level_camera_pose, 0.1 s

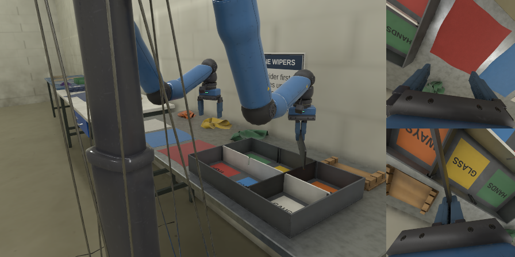R 402 365 1040, 1 100 0, -96 1 26, 9. L 68 325 1318, 0 100 0, -81 0 59, 94. Base. Camera 512, -1 29 96, 100 5 0
R600591510501600500404501526009 L517581579500600500419500559094 B500500500

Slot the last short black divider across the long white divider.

R592591510500600500408500540000
